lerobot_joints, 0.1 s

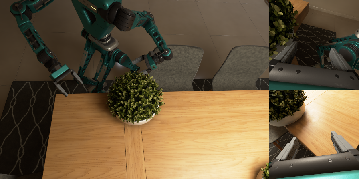R joints 79 7 -101 83 -71 25 -37, 419 206 853, -3 83 -56, 100 7 5, 94. L joints -60 -12 71 122 -69 97 -100, 54 341 811, 70 -52 -50, -61 -79 -2, 94. Torso joints 134. Camera 662 735 1711, -46 -28 -84, -64 76 9
{"right_j1.pos": 78.9, "right_j2.pos": 6.7, "right_j3.pos": -100.6, "right_j4.pos": 82.8, "right_j5.pos": -71.4, "right_j6.pos": 24.6, "right_j7.pos": -37.1, "right_grip.pos": 100, "left_j1.pos": -60.0, "left_j2.pos": -12.1, "left_j3.pos": 70.9, "left_j4.pos": 122.3, "left_j5.pos": -68.8, "left_j6.pos": 97.1, "left_j7.pos": -99.6, "left_grip.pos": 100, "t1.pos": 133.7}

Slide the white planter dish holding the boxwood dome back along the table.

{"right_j1.pos": 78.3, "right_j2.pos": 6.9, "right_j3.pos": -99.8, "right_j4.pos": 81.8, "right_j5.pos": -70.8, "right_j6.pos": 25.5, "right_j7.pos": -38.7, "right_grip.pos": 100, "left_j1.pos": -58.9, "left_j2.pos": -16.6, "left_j3.pos": 64.4, "left_j4.pos": 129.2, "left_j5.pos": -73.1, "left_j6.pos": 90.7, "left_j7.pos": -96.1, "left_grip.pos": 100, "t1.pos": 134.2}
